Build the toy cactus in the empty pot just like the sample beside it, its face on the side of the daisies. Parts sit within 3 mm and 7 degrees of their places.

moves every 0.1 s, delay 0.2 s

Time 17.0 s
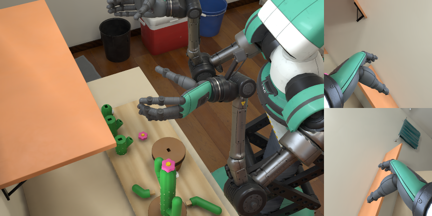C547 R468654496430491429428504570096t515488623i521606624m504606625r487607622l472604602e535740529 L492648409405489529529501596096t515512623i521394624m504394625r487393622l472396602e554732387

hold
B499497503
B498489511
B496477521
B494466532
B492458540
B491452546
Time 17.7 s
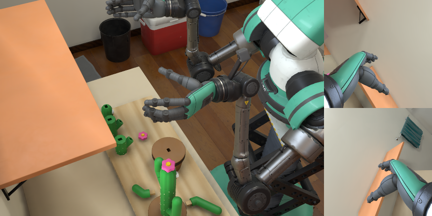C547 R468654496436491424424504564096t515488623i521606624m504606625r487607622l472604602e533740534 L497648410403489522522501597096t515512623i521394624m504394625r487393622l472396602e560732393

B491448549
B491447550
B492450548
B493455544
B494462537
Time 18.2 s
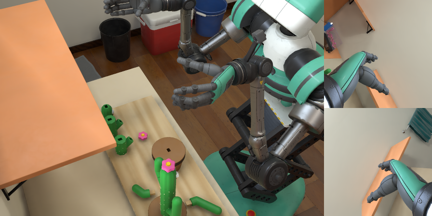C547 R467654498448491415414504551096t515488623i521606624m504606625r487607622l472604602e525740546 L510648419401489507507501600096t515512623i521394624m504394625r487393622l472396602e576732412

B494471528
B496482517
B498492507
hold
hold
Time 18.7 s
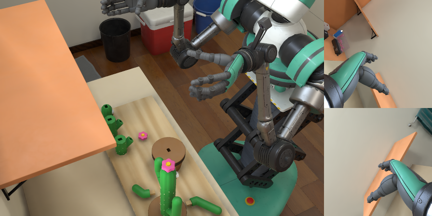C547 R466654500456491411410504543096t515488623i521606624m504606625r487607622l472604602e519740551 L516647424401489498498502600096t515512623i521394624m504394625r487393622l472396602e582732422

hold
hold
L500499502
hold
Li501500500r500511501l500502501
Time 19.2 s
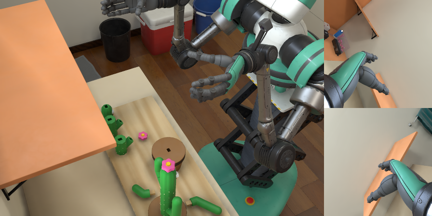C547 R466654499456491411410504544096t515488623i521606624m504606625r487607622l472604602e519740551 L516648423401489498498501600096t515512623i521394624m504394625r487393622l472396602e582732422

Li502500500m501500500r500542494l502524507
Li502500500m502500500r502563467l506554496
Lr503549448l507560468
Ll504536455
Ll501509466
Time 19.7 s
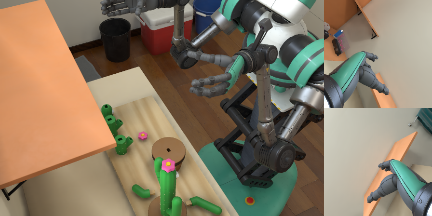C547 R466654499456491411410504544096t515488623i521606624m504606625r487607622l472604602e519740551 L516648423401489498498501600096t515512623i523395624m506394625r489458589l477452596e582732422

Ll500499487
Li500502501r500499495l501499494
L496505504502502498500t500494501i500509501m500506500
L489515509506504495500t500489501i500514501m500512500
L481525514509507492500t500488501i501512500m500512500
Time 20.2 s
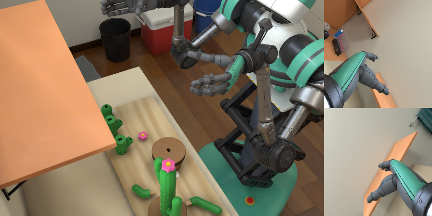C547 R466654499456491411410504544096t515488623i521606624m504606625r487607622l472604602e519740551 L515649424400490499499500600096t515511623i523398625m506395625r490460567l479461560e582733423

L476532519511509489500t500488500i501510500m500512500
L474537522512509487500t500489500i500504500m500511500e490506515
L473539523512507486500t500494500i500504500m500505500e490505515
L474539523511506486500t500499500i500499500m501500500e490504516
L474539523510505485500t500492500i500504500m500503500r500500499l500500499e489504516
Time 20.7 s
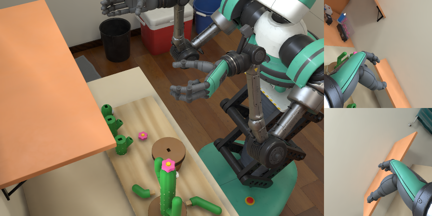C547 R466654499456491411410504544096t515488623i521606624m504606625r487607622l472604602e519740551 L503666434401509512510480597064t515493624i524413626m506414625r490460566l479461560e577736430

L474539524509504485500t500498500i500502500m500502500r499500500l499500500e492499508
L474539524507502485500t500493500i500504500m500504500r500500499l500500499e493495503
L475538524505501485500t500502500i500500499m500501500r500500501l500500501e494491499
L475539525503500485500i500499500e492491501
L475539525501500485500i500499500m500499500e491489500
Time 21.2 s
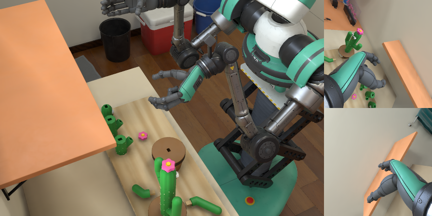C547 R466654499456491411410504544096t515488623i521606624m504606625r487607622l472604602e519740551 L489690448408535520507463593057t515488624i524417625m506417625r490460566l479461559e573735434

L475540525499499486500e490487501
L475539525496499487500e489484501
L475539525494499488500e488482502
L475540524492500488500e486485507
L475540523491500489500e485491515
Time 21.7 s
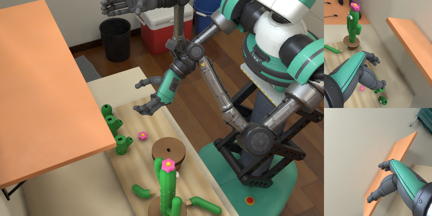C547 R466654499456491411410504544096t515488623i521606624m504606625r487607622l472604602e520740551 L475712461419557515496469595060t515490624i524416625m506416625r490460567l478461560e568728435

L475542523490502490500e486496520
L475542522488503492500e488498522
L476543521488505493500e489500522
L477543519489506493500e491501521
L479541517491507494500
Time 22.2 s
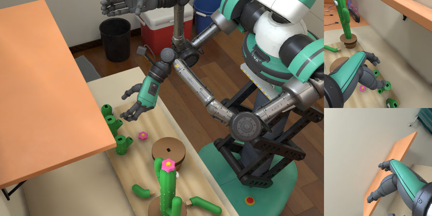C547 R466654499456491411410504544096t515488623i521606624m504606625r487607622l472604602e519740551 L464732472429570506496487599060t515490624i524416625m506416625r490460567l478461560e560725445

L482537515492508495500e495500516
L488529511495507496500e496497509
L493518507497505498500e497496503
L497509504499503499500e498497501
hold
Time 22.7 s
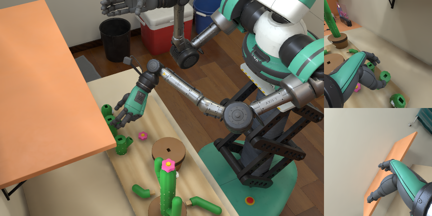C547 R466654499456491411410504544096t515488623i521606624m504606625r487607622l472604602e519740551 L456750478436576504507501600060t515490624i524416625m506416625r490460567l478461560e557725452

hold
hold
hold
L498504502
L496509503500501499500e497496503
L493513503e496493503
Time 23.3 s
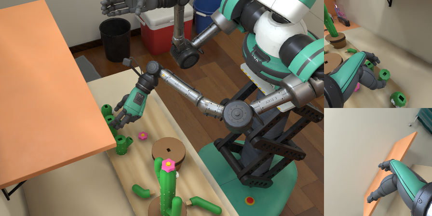C547 R466654499456491411410504544096t515488623i521606624m504606625r487607622l472604602e520740551 L455752479436577505508500600060t515490624i524416625m506416625r490460567l478461560e557724452

L492513502e495492504
L492512501e496493505
L494510501e497495505
R501499500 L496507500e498496503
L497505500e498496502
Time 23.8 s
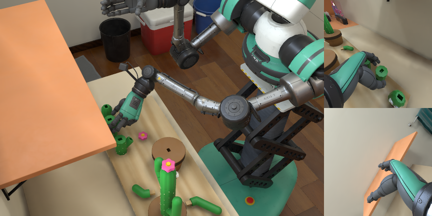C547 R466654499456491411410504544096t515488623i521606624m504606625r487607622l472604602e519740551 L451759480437577505509500600060t515490624i524416625m506416625r490460567l478461560e555721455

Le499497501
hold
hold
hold
hold
L501499500
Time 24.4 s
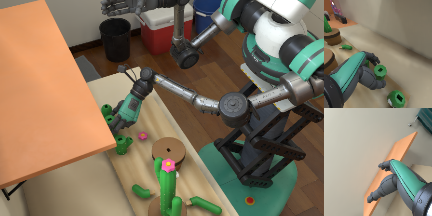C547 R466654499456491411410504544096t515488623i521606624m504606625r487607622l472604602e519740551 L451759480437577505509500600060t515490624i524416625m506416625r490460567l478461560e554720456

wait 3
Lt502485500i497512500m498512500
hold
hold
Lt501494500
Lt501491499i500504500
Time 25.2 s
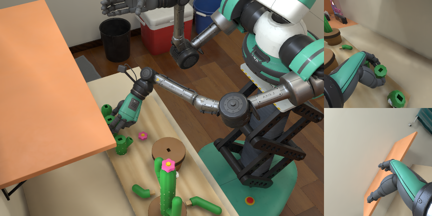C547 R466654499456491411410504544096t515488623i521606624m504606625r487607622l472604602e519740551 L451759480437577505509500600038t517479625i521425626m504427625r490460567l478461560e554720455

Lt501488498i500506499m500502499
Lt501486497i500508499m499503499
Lt501485496i500510498m499504499
Lt500484496i499512498m500505499
Lt500483496i499514497
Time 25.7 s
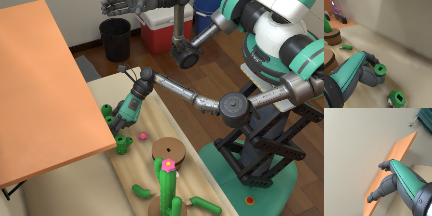C547 R466654499456491411410504544096t515488623i521606624m504606625r487607622l472604602e519740551 L451759480437577505509500600036t517477625i521425626m503427625r490460567l478461560e554720455

hold
hold
L500495500
L500489500e498491497
L500483500e497485494
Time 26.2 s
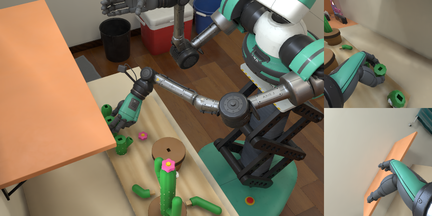C547 R466654499456491411410504544096t515488623i521606624m504606625r487607622l472604602e519740551 L451759480437577505509500600036t516477625i521426626m503427625r490460567l478461560e554720455

L501480500500501500500e498486493
L505477498500505500500e503494484
L510473495500510500500
L519470490500517500500
L526467485500523501500
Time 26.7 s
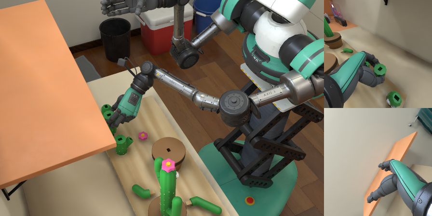C547 R466654499456491411410504544096t515488623i521606624m504606625r487607622l472604602e519740551 L452750479437577508514501599036t516477625i521426626m503427625r490460567l478461560e555715448

L532469481501527501500
L535472479501529500500e544492441
L537475476500530500500e550490445
L537478474500530500500e553489452
L538483473500530500500e556491459
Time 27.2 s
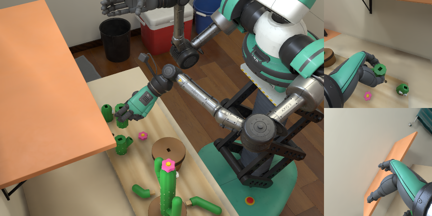C547 R466654498456491410410504543096t515488623i521606624m504606625r487607622l472604602e520740551 L467735471447577535554500584036t516477625i521426626m503427625r490460567l478461560e575711418

L537484472501530501500e555490467
L536488471501530501500e551490475
L534490471501529500500
L531493473500529500500
L528496475500529501500
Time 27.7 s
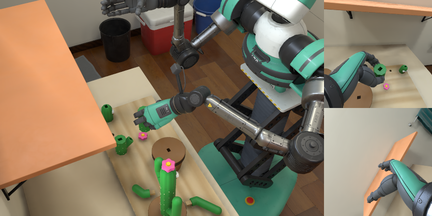C547 R466654499456491410410504543096t515488623i521606624m504606625r487607622l472604602e519740551 L490728457475577558592499540036t516477625i521426626m503427625r490460567l478461560e601706403

L524501478501527501500
L519504481501524500500
L512507488501517500500
L507509494501510500500
L503509497500505500500
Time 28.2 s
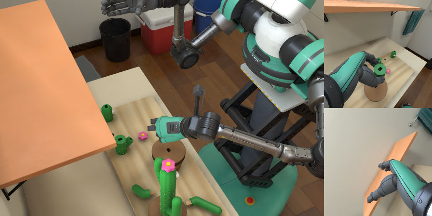C547 R466654498456491411410504544096t515488623i521606624m504606625r487607622l472604602e519740551 L502728447503577564600500496036t516477625i521426626m503427625r490460567l478461560e608708401

L501507499
hold
L500501500
hold
hold
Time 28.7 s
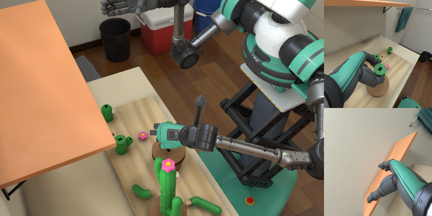C547 R466654499456491411410504544096t515488623i521606624m504606625r487607622l472604602e519740551 L503732446505577564600500492036t516477625i521426626m503427625r490460567l478461560e607710402

hold
L500502500499500500500
L501505500498501500500
L501507501498502501500
L501507501498503501500
L501507500
L501507500499501500500
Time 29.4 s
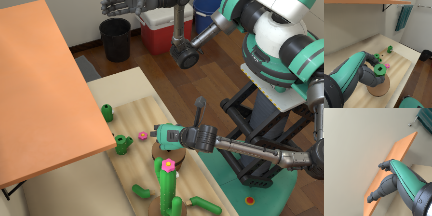C547 R466654499456491411410504544096t515488623i521606624m504606625r487607622l472604602e519740551 L503735446507579561599500489036t516477625i521426626m503427625r490460567l478461560e607711402

L501507500
L500506501
L500505500
L500503500
hold
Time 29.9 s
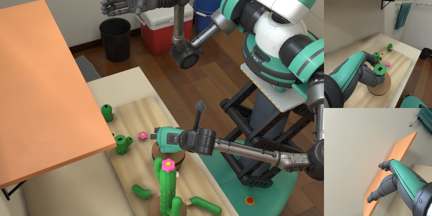C547 R466654499456491411410504544096t515488623i521606624m504606625r487607622l472604602e519740551 L503738446507579561599500488036t516477625i521426626m503427625r490460567l478461560e607712402

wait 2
L501501500
L500503500
L500505500
L500505500500501500500
L500504500
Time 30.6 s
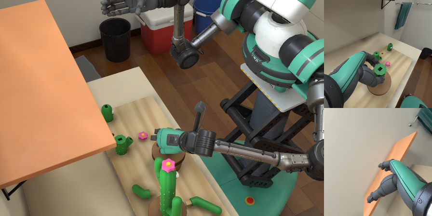C547 R466654499456491411410504544096t515488623i521606624m504606625r487607622l472604602e519740551 L503740446507579561599500488036t516477625i521426626m503427625r490460567l478461560e608712402

L500502501
hold
hold
hold
hold
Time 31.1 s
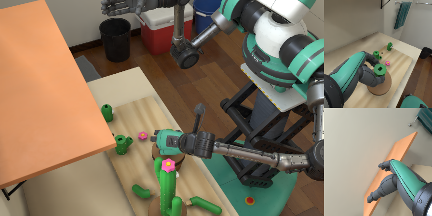C547 R466654499456491411410504544096t515488623i521606624m504606625r487607622l472604602e519740551 L503741446507579561599501487035t516477625i521426626m504427625r490460567l478461560e607713402

Ri501500500r500492501l500499501
Ri502500500m501500500r500462496l502480507
Rm502500500r502438471l505448498
Rm502500500r503449450l507439471
Ri501500500r503477453l505462452
Rl502489465
Rr500500492l500501484
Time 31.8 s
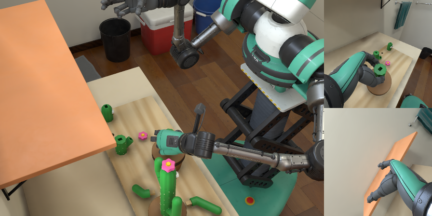C547 R466654499456491411410504544096t515488623i523605624m506606625r490540575l479538576e519740551 L503741446507579561599501487035t516477625i521426626m504427625r490460567l478461560e607713402

hold
R498505504503501502500t500505501i500491501m500494500r500500499l500500497e498502514 Lt499499500i500501500m500501500
R495513510507503505500t500511501i500486501m500489500r500500499e496506534 Lt500499500i500501500m500501500
R492523517513504509500t500511501i500487500m500488500e503515541 L500500500t500501500i500499500m500499500
R491532522518503514500t500512500i500489500m500488500e513523546 Lt500501500i500499500m500498500
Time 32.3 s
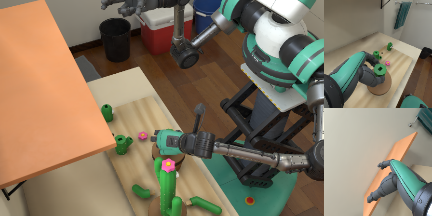C547 R465656500455494411411499545089t515494624i524596626m506600625r490540567l478539560e518741558 L503741446507579561599501487038t516478625i521425626m504427625r490460567l478461560e607713402

R491539522522500516500t500512500i500488500m500488500e518523556 L500499499t500501500i500498500m500497500
R492542521524496515500t500512500i500488500m500488500e520516566 L500498499t500502500i500497500m500497500
R493543521524492511500t500512500i500495500m500488500e520505569 L500495498t499509500i500492500m501493500
R494542522523490505500t500504500i500496500m500495500e519494568 L499491496i501495500m502495500
R494540525520490498500t500503500m500496500e515484561 L498486493i502499500
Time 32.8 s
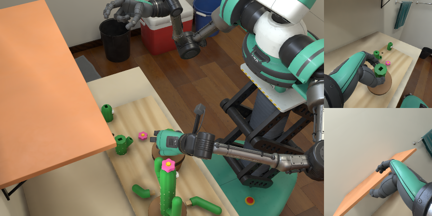C547 R461675510455514412415464538055t515511624i524579625m506582625r490540566l478539560e527750588 L503740446507579561599500487043t516480625i521422626m504423626r490460567l478461560e607713402

R494536528518493491500t500499500i500499500m500499500 L496480490499499500500
R494534532518497485500t500507499i500497499m500495499r500500499l501500499 L489479489497495498500m501500500
R494530534518502482500t500502500i500499500m500499500r499500500l501500500 L480479489494490495500
R494526534516506482500t500504500i500498500m500498500 L472486490491485493500e477480503
R495521532514508485500t500499500i500501500m500501500 L465495491488480491500
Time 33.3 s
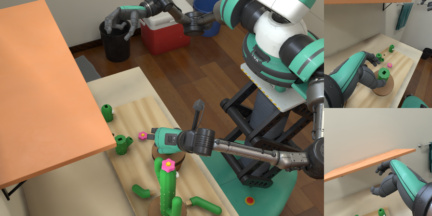C547 R458696525470549418407466514043t515517624i524575625m506575625r490540566l479539559e532740613 L500732441506581559600498493054t515488625i523419626m506419626r490460567l478461560e603708402

R497514525512507489500i500501500 L463508490486477490500
R499508517508505492500r501500500 L465519487486476490500
R500504509504503496500 L469529483485476490500
L474537481485476489500
R500500500501500500500 L481542479485476489500
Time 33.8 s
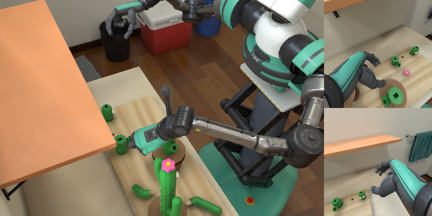C547 R457706539474570433403484520044t515517624i524576625m506576625r490540566l479539560e531733618 L480737433502592538592483536055t515488625i523419626m506419626r490460567l478461560e586701408

L489546476485476489500
L497545475486478490500
L504541476488482492500e487506512
L508531480491488495500e494504506
L508520486495493497500
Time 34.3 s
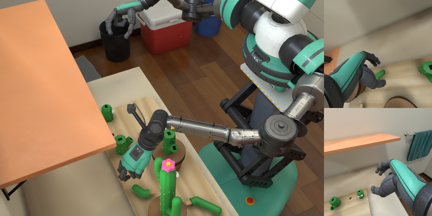C547 R456706539475571434403484520044t515517624i524576625m506576625r491540566l479539560e531733618 L475758420508598516567483572055t515488625i523419626m506419626r490460567l478461560e574703417

L505511492
L503505497499499499500
hold
L500500501
hold
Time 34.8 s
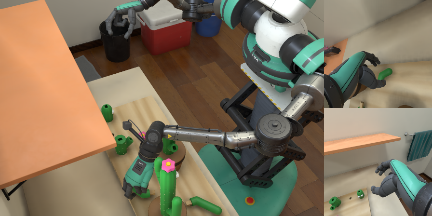C547 R457706539474571434403484520044t515517624i524576625m506576625r491540566l479539560e531733618 L478764416510599512561484578055t515488625i523419626m506419626r490460567l478461560e574704417

hold
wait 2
L500505500500502500500t500498500i500503500m500503500
L500511500499503499500t500496500i500505500m500505500
L501516500499503499500
L501517500499502499500t500499499i500501499m500501499r500500499
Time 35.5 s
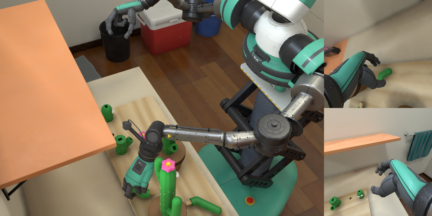C547 R457706539474571434403484520044t515517624i524576625m506576625r491540566l479539560e531733618 L478766416511599511563484576050t515487625i523422626m506422626r490460567l478461560e573705418

L501517500t500493499i500504499m500504499r500500498l500500499
L501514501t499498500i501500500m500501500r500500499
L501510502t500497500i500502500m500502500
L501506501t500501500i500499500m500498500r500500501l501500500
Lt500501500i500499500
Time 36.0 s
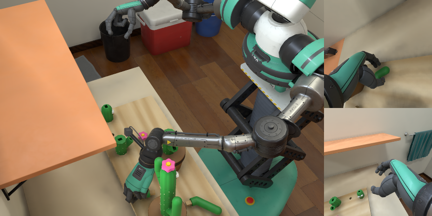C547 R457706539474571434403484520044t515517624i524576625m506576625r491540566l479539560e531733618 L478774416512599510564484575042t515482625i524425625m506425625r490460565l478461559e573708419

hold
hold
Lt501492500i497507500m498508500
Lt502485500i497509500m498510501
Li498510500m499510500
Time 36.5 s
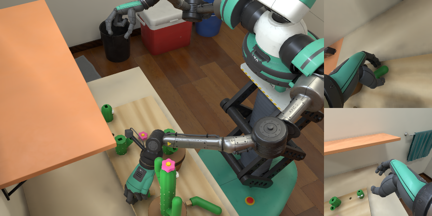C547 R457706539474571434403484520044t515517624i524576625m506576625r491540566l479539560e531733618 L478775416512599510564484575035t516478625i522428625m505428625r490460566l479461559e573709419

hold
Lt500494499i500505500m500504499
Lt500491498i500506499m499506499
Lt500487497i500508499m499507499
Lt500484496i500509498m499508498
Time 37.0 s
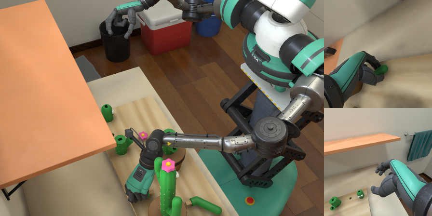C547 R457706539474571434403484520044t515517624i524576625m506576625r491540566l479539560e531733618 L478775416512599510564485575022t517471625i521434626m504434626r490460566l479461559e573709419

Lt500481494i500510497m500509497
Lt500479494m501509497
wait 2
L500495500
L500489501500501500500
L499481504500503501500
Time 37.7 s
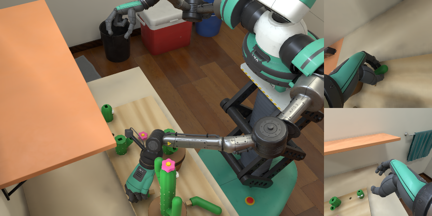C547 R457706539475571434403484520044t515517624i524576625m506576625r491540566l479539560e531733618 L478774416512599510564484575021t516470625i521434626m503435626r490460566l479461559e573708419

L499476508500507500500
L497472516500514500500e502487495
L495471524501520500500e501486496
L495474533501524500500
L495477540501527500500
